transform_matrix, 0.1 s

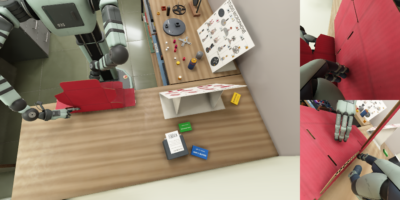R 489 -161 836, -1 11 -99, -8 99 11, 0, tips 25 70 73, 29 117 85, 4 30 61, -8 27 56. L 368 9 811, 46 22 -86, -54 84 -7, 81, tips 11 10 103, 17 -92 103, 4 -89 105, -11 -91 102. Base. Camera 830 279 1754, -36 8 -93, 19 98 2
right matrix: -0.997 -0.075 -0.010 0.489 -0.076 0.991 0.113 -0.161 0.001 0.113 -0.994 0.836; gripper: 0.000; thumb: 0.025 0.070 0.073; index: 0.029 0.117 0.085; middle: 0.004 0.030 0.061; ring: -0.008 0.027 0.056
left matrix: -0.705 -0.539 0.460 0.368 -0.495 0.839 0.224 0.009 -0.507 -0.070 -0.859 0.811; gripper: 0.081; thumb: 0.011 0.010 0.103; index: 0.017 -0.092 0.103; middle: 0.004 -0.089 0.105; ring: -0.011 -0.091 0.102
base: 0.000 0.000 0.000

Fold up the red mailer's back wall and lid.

right matrix: -1.000 -0.017 -0.007 0.507 -0.018 0.988 0.156 -0.170 0.004 0.156 -0.988 0.829; thumb: 0.025 0.070 0.074; index: 0.022 0.121 0.080; middle: 0.004 0.030 0.060
left matrix: -0.711 -0.534 0.457 0.369 -0.488 0.843 0.226 0.010 -0.506 -0.062 -0.860 0.804; gripper: 0.072; thumb: 0.020 0.005 0.104; index: 0.023 -0.087 0.106; ring: -0.011 -0.090 0.102
